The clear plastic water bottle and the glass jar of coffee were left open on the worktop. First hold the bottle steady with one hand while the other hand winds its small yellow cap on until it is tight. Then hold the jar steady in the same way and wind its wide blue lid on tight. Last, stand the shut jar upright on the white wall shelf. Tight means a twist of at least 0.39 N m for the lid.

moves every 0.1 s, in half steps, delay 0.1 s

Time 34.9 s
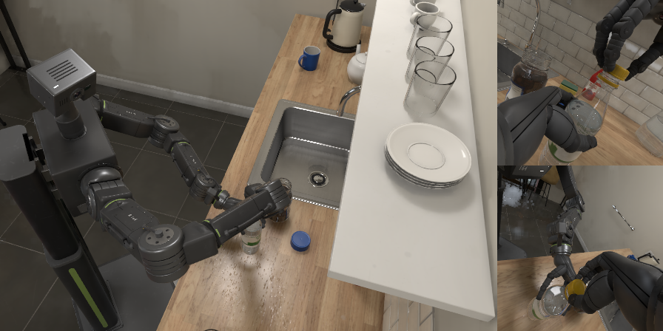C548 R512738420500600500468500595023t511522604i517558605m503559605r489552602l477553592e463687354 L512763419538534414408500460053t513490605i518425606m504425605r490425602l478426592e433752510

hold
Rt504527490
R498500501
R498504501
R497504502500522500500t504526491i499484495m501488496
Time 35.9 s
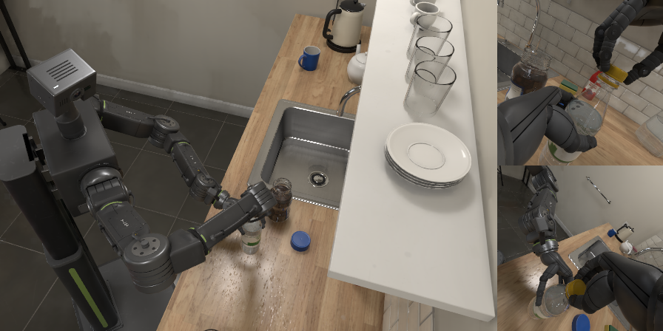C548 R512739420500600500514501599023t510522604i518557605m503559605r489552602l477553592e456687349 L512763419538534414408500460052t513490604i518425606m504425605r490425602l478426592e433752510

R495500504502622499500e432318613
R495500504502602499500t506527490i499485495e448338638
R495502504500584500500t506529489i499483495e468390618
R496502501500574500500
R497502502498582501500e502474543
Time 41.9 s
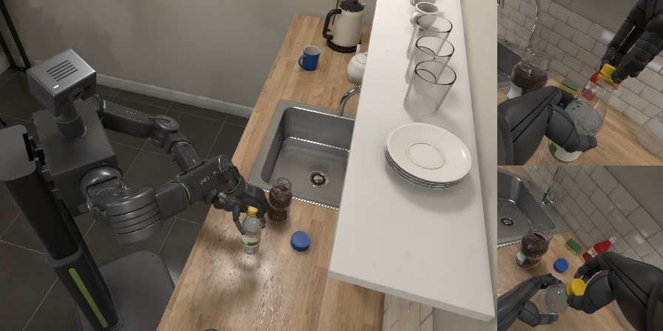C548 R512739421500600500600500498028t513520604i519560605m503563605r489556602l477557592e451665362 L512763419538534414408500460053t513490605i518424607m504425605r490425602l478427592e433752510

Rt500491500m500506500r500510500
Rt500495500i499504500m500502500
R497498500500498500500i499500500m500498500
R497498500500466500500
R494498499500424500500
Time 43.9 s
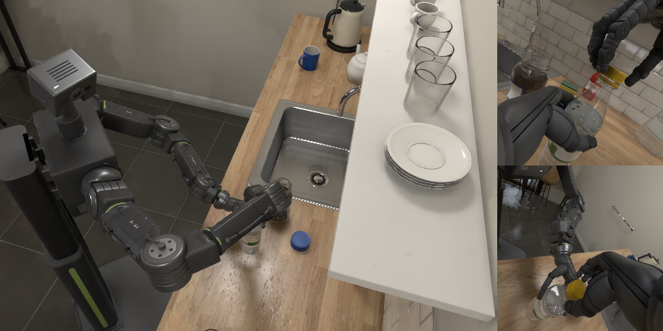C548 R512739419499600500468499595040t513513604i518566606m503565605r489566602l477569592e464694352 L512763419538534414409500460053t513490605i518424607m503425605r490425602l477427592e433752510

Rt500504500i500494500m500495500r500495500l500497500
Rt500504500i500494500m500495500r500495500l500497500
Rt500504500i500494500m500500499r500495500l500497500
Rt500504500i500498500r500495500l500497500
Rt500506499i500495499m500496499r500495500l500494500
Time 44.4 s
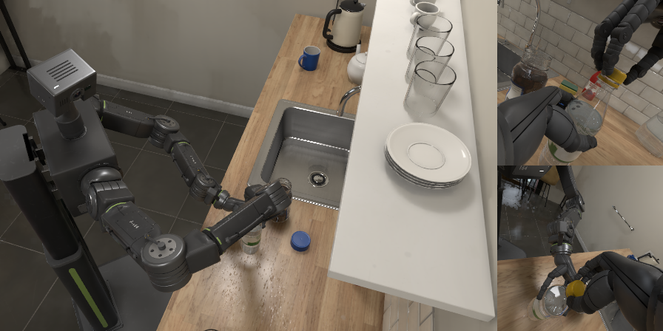C548 R512739420499600500468500595027t513519605i518558606m503560606r489557602l477564592e464694352 L512763419538534414408500460053t513490605i518424607m503425605r490425602l477427592e433752510

Rt501519494i499488496m500492498r500496500l500491500
Rt502519494i499487496
R497500500499522498500t502522493i499486496m501492498
R497500500499556498500t501522492i500485495m501491497e471526467
R496500501497586500500 Lt498466490l501501500
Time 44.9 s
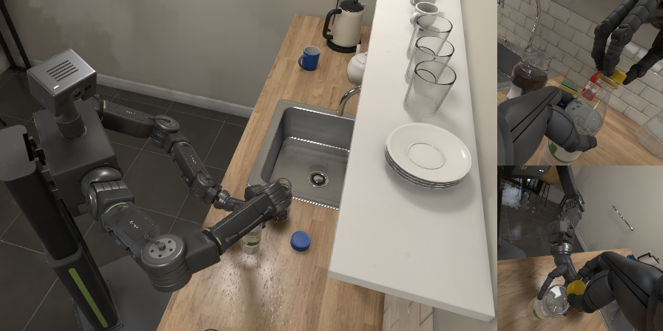C548 R512739419500600500470500595023t513522604i518557605m503560605r489552602l477554592e464694352 L512763419538534414409500460053t513490605i518424607m503424605r490425602l477427592e433752510

R494500502500602500500t502523491i499484495m500490497
R496500505500606500500t504526489i498483494m500488496e451520461
R498502507502608499500t504529487i498481493m500487496r501495498
R496502505500608500500t505530486i498480492 Lm500516498l500503501
R495502504500608500500
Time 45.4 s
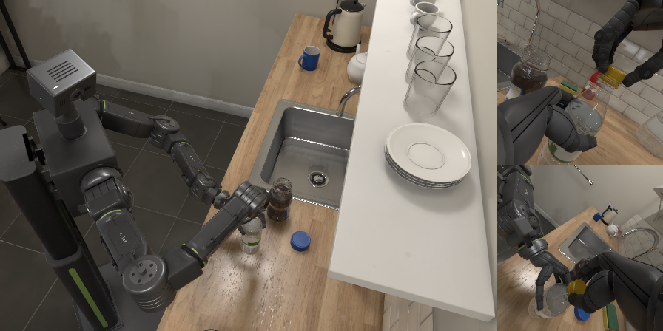C548 R512739420500600500537501593022t512523604i519556605m503560605r489552602l477554592e455699344 L512763419538534414408500460053t513490605i518424607m503424605r490425602l478427592e433752510

R497502502502596499500i498482493
R498502501502578499500 Ll501501500
R498502501500562500500t512532486i499485495
R500500500498554501500
R500502500497550500500t517533486i499488496
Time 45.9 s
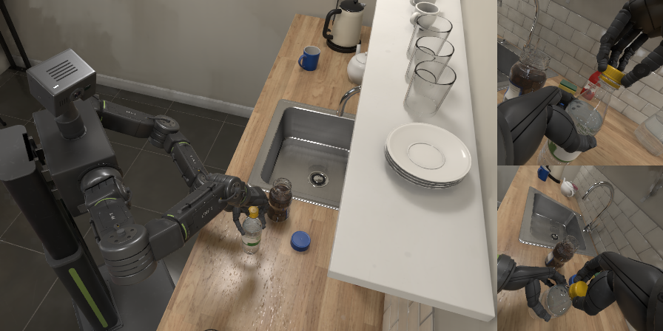C548 R511739421500600501585499552021t504522603i518552604m504560605r489554603l477554592e448678349 L512763419537534414408500461053t512490605i518424607m504424606r490424602l478427592e433751509

R500502500497550500500
R499502498499542498500t519533485r500492497
Rt506529486i498489496m500483495r501489496l500495500 Ll499501500
Rt497514492i499488495m500489497r500496499
R496500498498504501500i499486495m500491498l500495500 Lt501463491m500513498l498500500
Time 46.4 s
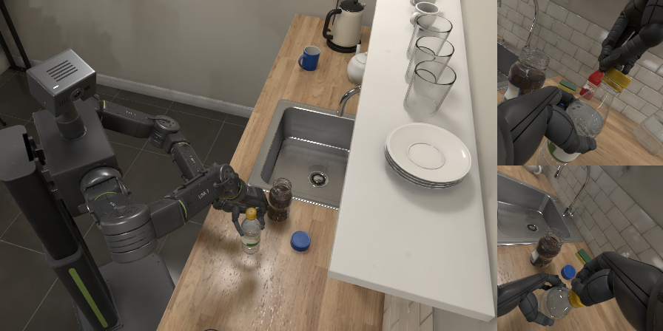C548 R512740421501600501597499524000t521542597i517546603m504552603r489550601l477553592e448670356 L512763418537534414408501461054t511492604i518426607m504426606r490425602l479428592e433752509

Rt497514492i499484494m500491498r500498500l500496500
Rt498515491
R497502500t498514492i499484493 Lt502462491
Rt496502499i495493496m500500499r500506501l499507501 Lr500507500
Rt495479506i497512501m500512501r499517501l498518502 Lt503461490l498499500
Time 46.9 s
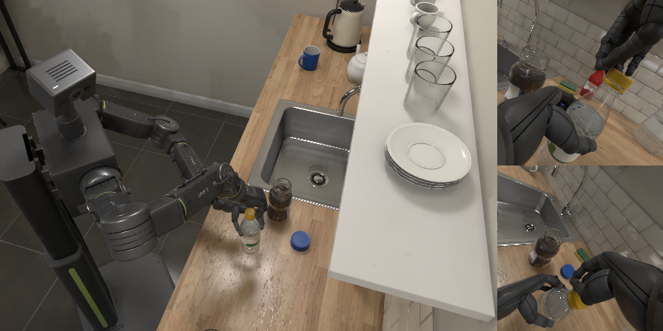C548 R512739421501600501598499522000t519543598i521547605m504550604r489549601l476547592e448670356 L512763418538534414408501460054t511493604i518427607m505427606r490426602l478428592e433752509

Rt495463507i500523501m500518501r500521501l501522500
Rt494458506i500521501m500521501l501517499
Rt492459502i499516499r501510499l501510498 Lt503462490m498512497l499501500
Rt495480498i500507499l501506499 Lm499515497
Rt499498500r500503500l501504499 Li499508500l500499500
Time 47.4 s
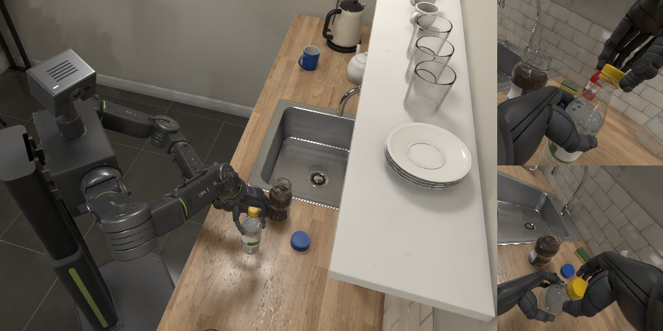C548 R512740421500600501598499522053t513505605i518570606m504572606r489571602l476572593e449670356 L512764419538534414409500460053t514490605i518424607m504425606r490425602l477427592e433752510

Rt501505501 Lt499465490l501500500
Rt501506501
hold
Rt500502500
hold
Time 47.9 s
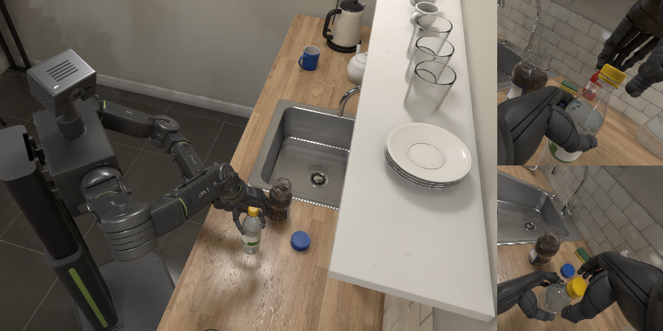C548 R512740421500600500598500522057t512504604i518573605m504574605r489574602l477575592e449670356 L512764419538534414409500460053t514490605i517425607m504425606r490425602l477427592e433752510

hold
R497498500500488500500
R497498500500476500500e495512486
R497498500500464500500
R497498500500458500500
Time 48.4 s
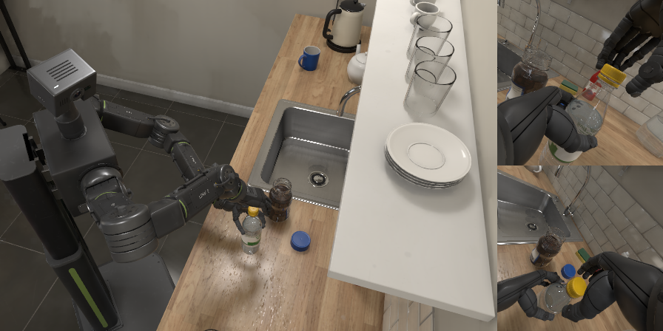C548 R512740420500600500596500527056t513505604i518573605m504574605r489574602l477575592e448671355 L512764419538534414409500460053t514490605i517425607m504425606r490425602l477427592e433752510

R497498500500456500500
R497498500500456500500
R500498500500456500500
R498498501500454500500
R497498500500454500500 Lt498465491i501508501
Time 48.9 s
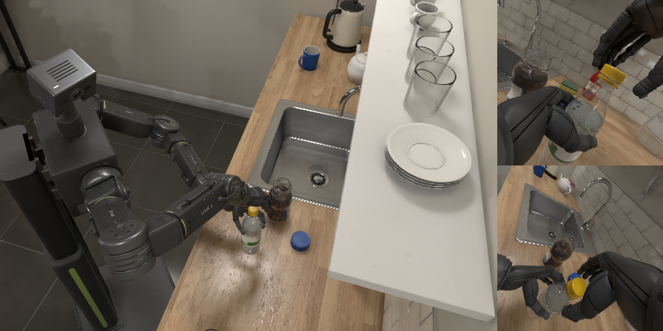C548 R512740420500600500583500555056t513505604i518573605m504574605r489574602l477575592e448678349 L512764419538534414409500460053t514490605i517425607m504425606r490425602l477427592e433752510

R497498500500454500500
R497498500500456500500
R497500500500456500500
R497498500500456500500
R499498498500456500500
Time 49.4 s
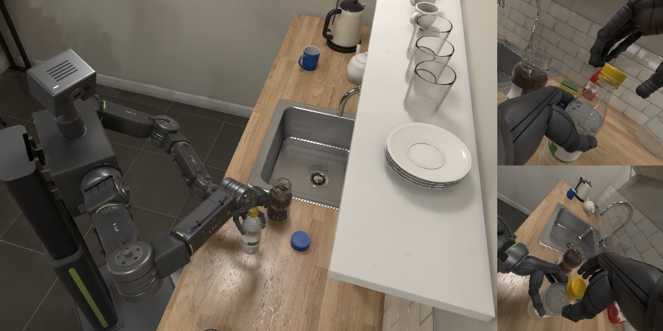C548 R512739420500600500561500579056t513505604i518573605m504574605r489574602l477575592e450690344 L512764419538534414409500460053t513490605i518424607m504425606r490425602l477427592e433752510

R499498498500458500500e523548498
R497498500500462500500
R497500500500474500500
hold
hold
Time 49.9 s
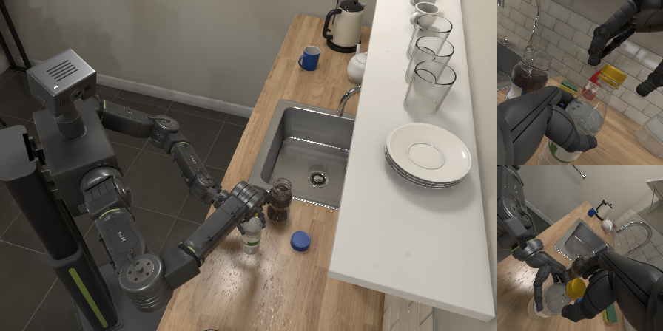C548 R512739420500600500536500593056t513505604i518574605m504574605r489574602l477575592e455700344 L512764419538534414409500460053t513490605i518424607m504425606r490425602l477427592e433752510

Rt500503500i500497500m500497500r500498500l500498500
Rt500505500i500494500m500495500r500495500l500496500
Rt500505500m500495500l500496500
Rt500505500i500495500m500495500r500495500l499499499
Rt500505500i500495500m500495500r500495500l499502499
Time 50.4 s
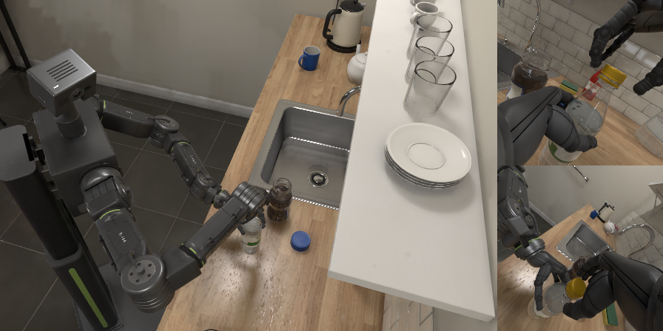C548 R512739420500600500535500594047t513509604i518569605m504570605r489570602l478569593e455701344 L512764419538534414409500460053t513490605i518424607m504425606r490425602l477427592e433752510

Rt500504500i500495500m500495500r500495500l499503498
Rt500504500i500495500m500495500r500495500l499508498
Rt500504500i500495500m500495500r500495500
Rt500504500i500495500m500495500r500494500
Rt500504500i500500501m500494500r500494500
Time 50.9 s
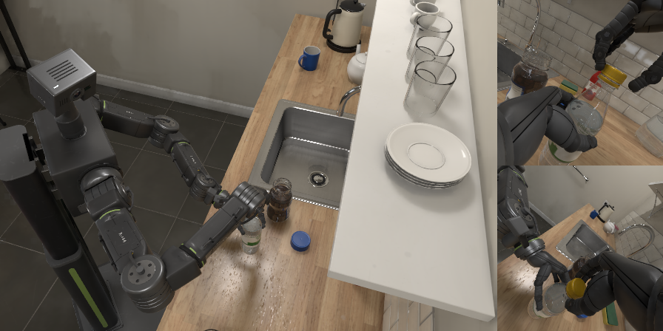C548 R512739420500600500535500594034t513515604i518562605m504562606r489563602l477573592e455701344 L512764419538534414409500460053t513490605i518425607m504425606r490425602l477427592e433752510

Rt500504500i500501500m500500499r500494500
Rt500504500m500501499r500494500
Rt500504500r500494500
Rt500504500r500494500
Rt500502500r500494500
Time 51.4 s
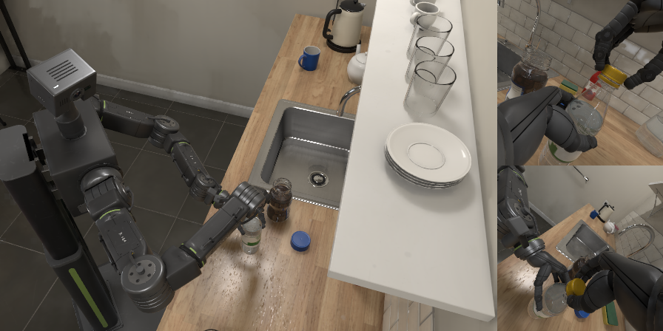C548 R512740420500600500535500594028t513521605i518562605m504562605r489553603l476576592e455701344 L512764419538534414409500460053t513490605i518425607m504425606r490425602l477427592e433752510

Rt501512497i500492499m500496499r500505500l500499500
Rt502525491i499485497m500492498
Rt504534484i499480494m500489497l501498501
Rt503532485l501498501
R497500502500506500500t503532484i499479493m500487496r500499500
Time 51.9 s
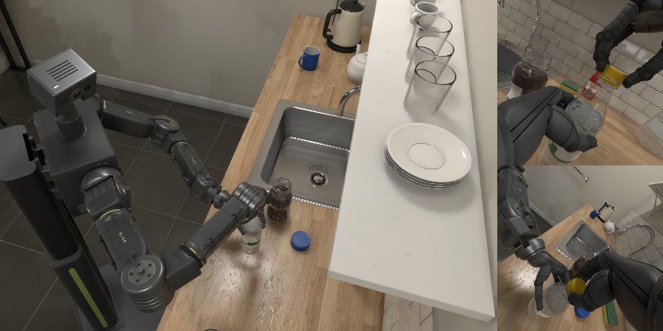C548 R512740420499600500535500594024t513525604i518560605m503562605r489556603l477574592e455701344 L512764419538534414409500460053t513490605i518424607m504425606r490425602l477427592e433752510

R497500502500512500500t503531485l500499500
R497500502500526500500m501487496l500501500
R498500501500536500500
R498500501500544500500
R498500501499548498500
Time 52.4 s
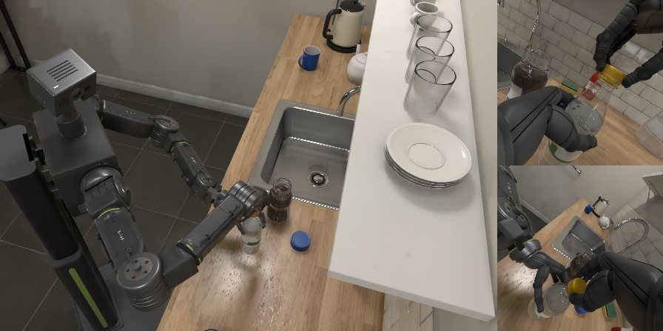C548 R512740420499600500546500589023t511525604i517560605m503562605r489555603l477573592e453697343 L512764419538534414408500460053t513490605i518424607m504425606r490425602l477427592e433752510

R498500501499548498500t508532485i499481494
R498500501500546500500e483436520
R498500501500534500500t512532484i499482494
hold
Rt516533484m500486495
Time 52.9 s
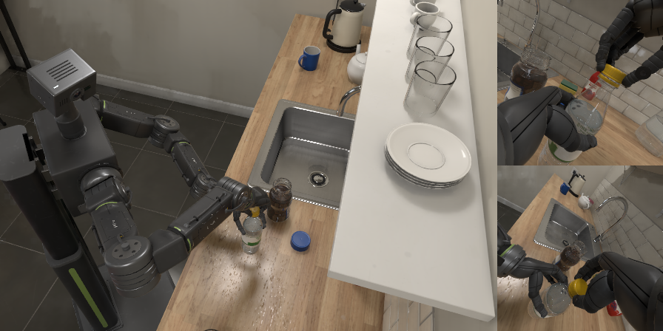C548 R512740420500600500571500570022t505525603i518558605m504562605r489555603l477574592e449685346 L513763419537534414408500460053t513490605i518423607m504424606r490424602l477427592e433751510

hold
hold
Rt512533484r500496498
R499500498500512500500
R499500498500530500500
